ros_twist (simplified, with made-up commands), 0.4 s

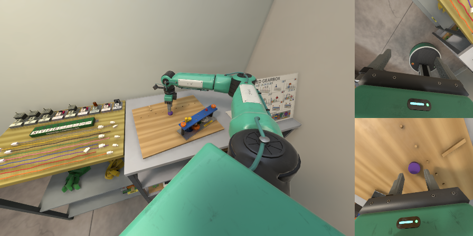R 588 -477 69, -1 1 -100, 62 -78 -1, 50. L 534 299 267, 0 0 -100, 0 -100 0, 110. Base. Head -46 44. Camera 113 -60 583, 50 -51 -70, -72 -70 0

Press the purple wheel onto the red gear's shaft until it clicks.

right_twist: {linear: {x: 0.002, y: -0.001, z: -0.003}, angular: {x: 0.00, y: 0.01, z: -0.03}}
right_gripper: {position: 0.050}
left_twist: {linear: {x: -0.001, y: 0.000, z: 0.000}, angular: {x: 0.00, y: 0.00, z: 0.00}}
left_gripper: {position: 0.110}
cmd_vel: {linear: {x: 0.000, y: 0.000}, angular: {z: 0.000}}
head: {pan: 0.00, tilt: 0.00}
